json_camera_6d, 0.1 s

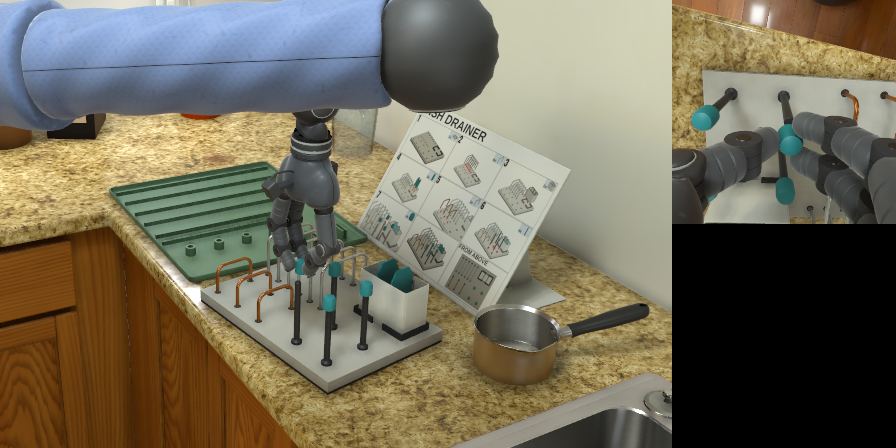R -49 55 1434, -7 89 46, -65 -39 66, 8, tips 0 -14 176, 15 16 178, -15 16 178. Base. Camera 839, 4 -90 -43
{"arm": {"position": [-0.049, 0.055, 1.434], "rotation": [-0.759, 0.249, -0.601, -0.647, -0.389, 0.656], "gripper": 0.008, "thumb": [0.000, -0.014, 0.176], "index": [0.015, 0.016, 0.178], "middle": [-0.015, 0.016, 0.178]}, "base": [0.000, 0.000, 0.000]}

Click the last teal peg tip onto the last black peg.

{"arm": {"position": [-0.055, 0.062, 1.433], "rotation": [-0.762, 0.254, -0.595, -0.643, -0.403, 0.651], "gripper": 0.000, "thumb": [0.000, -0.007, 0.173], "index": [0.015, 0.011, 0.175], "middle": [-0.015, 0.010, 0.176]}, "base": [0.000, 0.000, 0.000]}
